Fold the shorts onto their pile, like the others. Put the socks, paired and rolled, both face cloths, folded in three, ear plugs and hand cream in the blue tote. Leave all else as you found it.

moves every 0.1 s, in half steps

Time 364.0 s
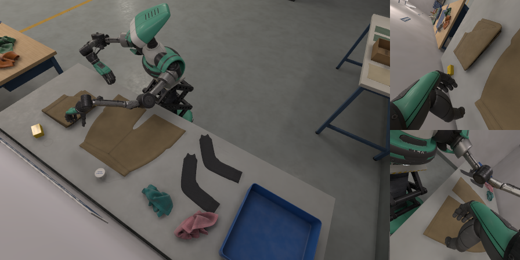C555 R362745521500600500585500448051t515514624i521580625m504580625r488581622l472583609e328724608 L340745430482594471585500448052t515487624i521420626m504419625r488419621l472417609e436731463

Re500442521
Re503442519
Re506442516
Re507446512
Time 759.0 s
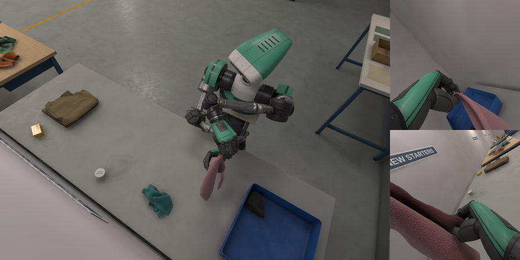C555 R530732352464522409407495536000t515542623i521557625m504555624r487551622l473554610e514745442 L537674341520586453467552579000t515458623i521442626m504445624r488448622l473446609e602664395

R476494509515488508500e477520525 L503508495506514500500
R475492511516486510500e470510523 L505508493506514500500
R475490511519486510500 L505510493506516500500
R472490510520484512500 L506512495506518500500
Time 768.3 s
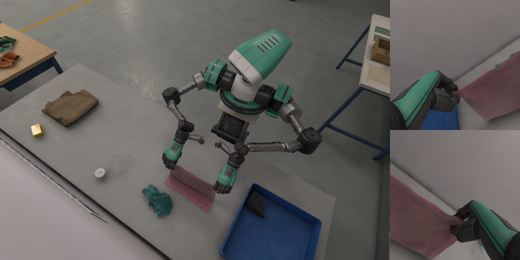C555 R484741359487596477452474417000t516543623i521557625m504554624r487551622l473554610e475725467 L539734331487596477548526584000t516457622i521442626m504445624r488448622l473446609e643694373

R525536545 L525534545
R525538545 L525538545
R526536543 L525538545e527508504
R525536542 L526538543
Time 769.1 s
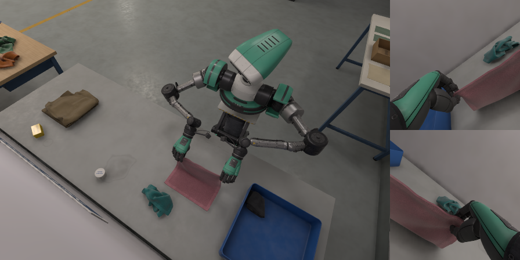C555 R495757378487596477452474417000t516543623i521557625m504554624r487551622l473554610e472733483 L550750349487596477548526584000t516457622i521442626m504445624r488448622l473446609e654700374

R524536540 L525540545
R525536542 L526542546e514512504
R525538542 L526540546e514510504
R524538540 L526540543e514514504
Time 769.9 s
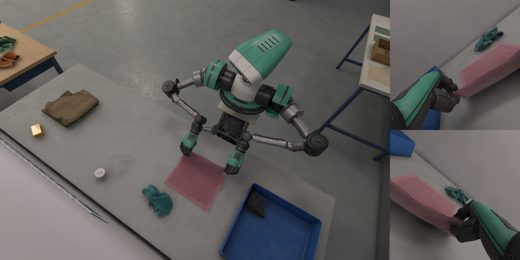C555 R505772394487596477451474417000t516543623i521557625m504554624r487551622l473554610e472736495 L560767367487597478548526584000t516457622i521442626m504445624r488448622l473446609e660707376

R515522524 L515526527
R511518519 L512520521
R507514515 L510514515
R504506507 L505506509
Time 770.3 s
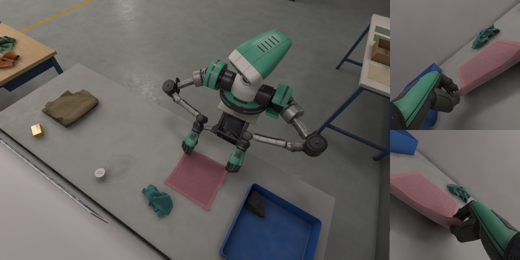C555 R507775398487596477451474417000t516543623i521557625m504554624r487551622l473554610e472737498 L563771371487597477548526584000t516457622i521442626m504445624r488448622l473446609e661710376

hold
hold
hold
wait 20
R497498497505500496500 L498498494506500498500
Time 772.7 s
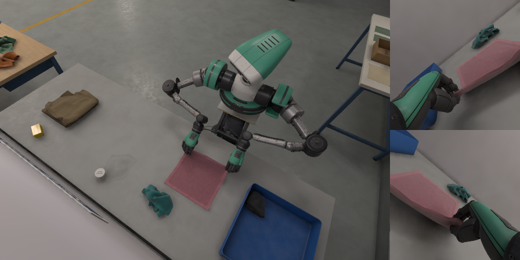C555 R507775398487597478451474416000t516543623i521557625m504554624r487551622l473554610e472737498 L563771371487597478548525584000t516457622i521442626m504445624r488448622l473446609e661710377

R495496494512500493500 L493494488510500494500
R494496490516500491500 L489492483515502490500
R491494486519500489500 L488492479519502489500e486476496
R490494485522500486500 L486492478522500486500
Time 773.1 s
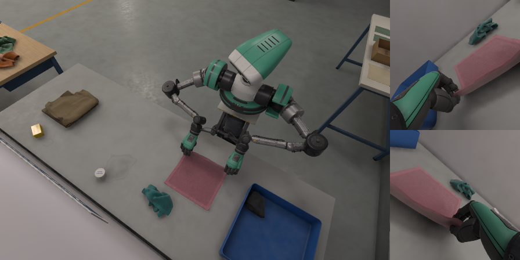C555 R505775396495599490450489414000t516543623i521557625m504554624r487551622l473554610e472737494 L561769368494599491550511586000t516457623i521442626m504445624r488448622l473446609e659707376

R490494485524500485500i500491497 L485492476524500485500
R490496485525498487500 L482494473525500487500
R489496483525498487500 L481494471525500487500
R489496481524500485500 L482496473524500485500
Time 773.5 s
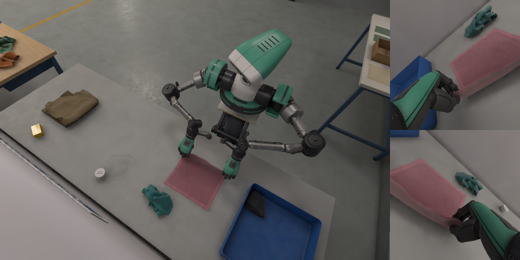C555 R503774393505599509450511414000t516542623i522557625m504554624r487551622l473554610e473736486 L557768363505599510550489586000t516457623i521442626m504445624r488448622l473446609e653703374

R490498482524500485500 L484498474524500485500
R490500485524500485500 L484500474525500487500
R489500483524500485500 L482504473524500488500
R487504482524500485500 L484510472522500486500
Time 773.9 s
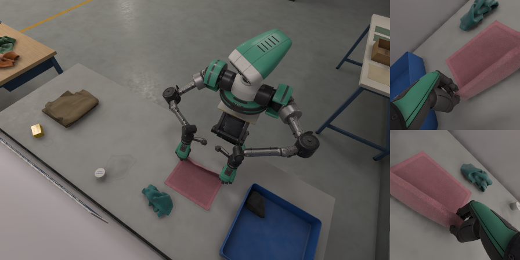C555 R501775390517595527452532418000t516542623i522557625m504554624r487551622l473554610e475735477 L554769358516595527548468582000t516457622i521442626m504445624r488448622l473446609e645703372

R487508482524498488500 L483514470522500486500
R490510482524498488500e514490457 L481516471522500486500
R491510484522500486500 L482518473522500486500
R490510485521500488500 L485518476521500488500
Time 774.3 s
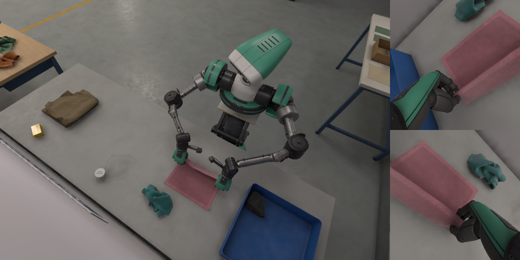C555 R499777387526586543457551425000t516542623i522556625m504554624r487551622l473554610e478734468 L550772352525586544543449575000t515457622i521443626m504445624r488448622l473446609e633706372

R491510486519500489500 L486518478519500489500
R493512488518500490500 L489522481518500490500
R494514490518500490500 L490526482518500490500
R494514490515500490500 L491526484515500490500
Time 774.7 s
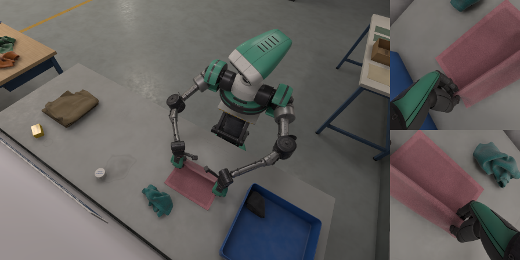C555 R498780385532577555461564434000t516542623i522556625m504554624r487551622l473554610e482733460 L548777349532577555539436566000t515457622i521443626m504445624r488448622l473446609e621710373

R495514491514500491500 L491526484514500491500
R496512493510500494500 L494524487510500494500
R499510496507500496500 L496518493507500496500
L499510498503500497500
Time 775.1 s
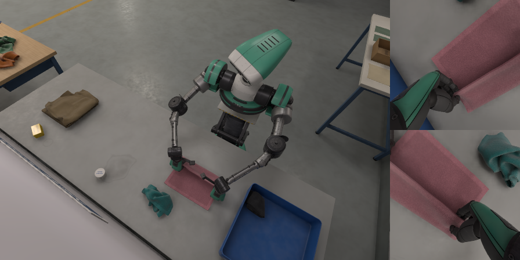C555 R497782384536571561464570439000t516542623i522556625m504554624r487551622l473554610e486732455 L547781347535571561536430561000t515457622i521443626m504445624r488448622l473446609e611714376

hold
R501498502500500500500 L500498500
hold
hold
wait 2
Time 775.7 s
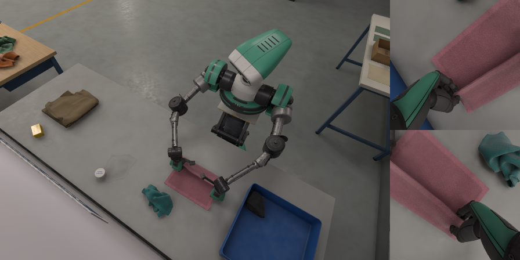C555 R497782384536571561464570439000t516542623i522556625m504554624r487551622l473554610e486732455 L547781347535571561536430561000t515457622i521443626m504445624r488448622l473446609e610715377

R499500498495500504500t501511496 L502498499496500501500t501489496
R499500498488500507500t500504499i499496499m500501501r500503500l499503500 L500498500490500506500t501496499i499505498m500499501r500497500l499497500e525486489
R500498500484500509500t499496501i499501500m500504502r500507500l499507500 L500498500485500510500t500504501i500501499m500497501r500494500l499494500
R500498500481500511500t499492501i499503500m500505501r500507499l499507500 L501500502481500511500t500508502i500498500m500495502r500492500l500494500
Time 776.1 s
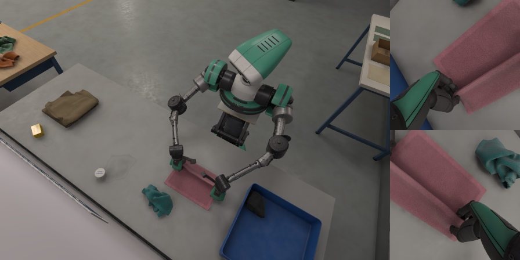C555 R497782384532577555462564434000t515541623i521557626m504556625r487554622l472557610e484733458 L547782346532576556539435566000t515458623i521442625m504444624r488446622l472443609e615712375

R499498498478500514500t500489502i500506500m500507501r500508500l501506499 L501500502479500512500t500510502i500497500m500495501r500494500l500494500
R497500500478500514500t500494501i500503500m500502500r500503500l501503500 L500500500479500512500
R499500498478502514500t500494500i500505500m500505500r500506500l500506500 L500500500479500512500t500505500i500497500m500497500r500497500l500496500
R499500498479502512500t500498500i500501500m500502500r500502500l500503500 L500498500479500512500t500501500m500499500
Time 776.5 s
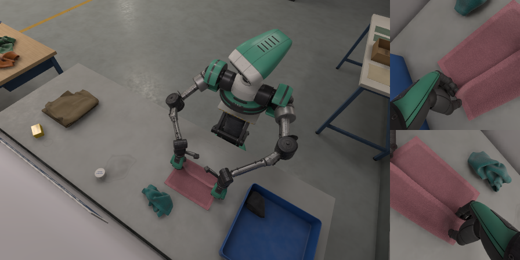C555 R496782383524588541456548424015t515532625i521562625m504561625r487562622l473563609e480735465 L547782346525587543544450575014t515468625i521439625m504439625r488439622l472437609e624710373

R499500498479500512500t500494500i500506500m500507500r500507500l500507500 L498498501479500512500t500503500i500497500m500497500r500496500l500496500
R497502497479500512500t500498500i500502500m500502500r500502500l500502500 L500500500482500513500t500502500l500498500
R497502497481500511500t500493500i500507500m500506500r500507500l500507500 L500500500482500513500t500504500i500496500m500496500r500496500l500496500
R497502497481500511500t500498500i500502500m500502500r500502500l500502500 L499500498481498511500t500501500i500498500m500498500r500498500l500498500e521490498
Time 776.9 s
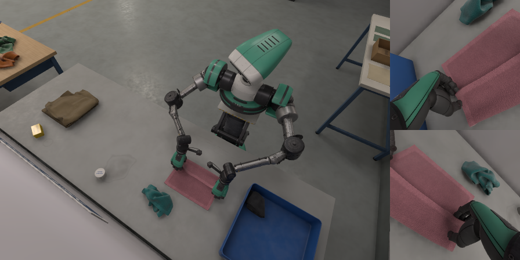C555 R495783381516595527452532418025t515527624i521567625m504567625r487567622l473569609e478736471 L546783345517594529548466581020t515471625i521436625m504436625r488435622l472433609e631709372

R497502497481500511500t500493500i500506500m500507500r500506500l500506500e488500526 L499500498481498511500t500504500i500496500m500496500r500496500l500496500
R497502497481500511500t500498500i500501500m500502500r500501500l500501500 L499502498481500511500t500502500i500498500m500498500r500498500l500498500
R496500495481502511500t500494500i500506500m500506500r500506500l500506500 L499502498482500510500t500505500i500495500m500495500r500496500l500495500
R497504497482502510500t500498500i500502500m500501500r500502500l500502500 L500502500482500510500t500502500i500499500m500499500r500499500l500498500
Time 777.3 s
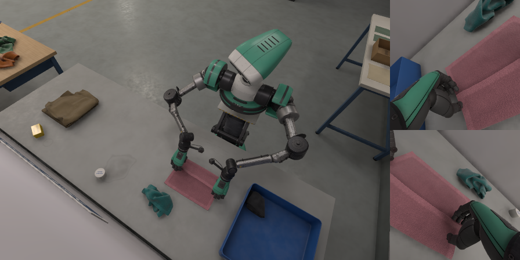C555 R495783380508599513450515415035t515522624i521572626m504572625r487572622l473574609e476737476 L545783344509598515549482585027t515474625i521432625m504432625r488432622l473429609e636708372

R497504497484500509500t500493500i500507500m500506500r500507500l500507500 L500502497482500510500t500505500i500496500m500495500r500495500l500496500
R497504497484500509500t500498500i500501500m500501500r500502500l500501500 L499502498483500511500t500502500i500499500m500498500r500498500l500499500
R497504497484500509500t500494500i500506500m500506500r500506500l500506500 L499502498483500511500t500504500i500496500m500496500r500496500l500496500
R497504497485500510500t500499500i500501500m500502500r500501500l500501500 L499502498482500510500t500502500i500498500m500499500r500499500l500498500
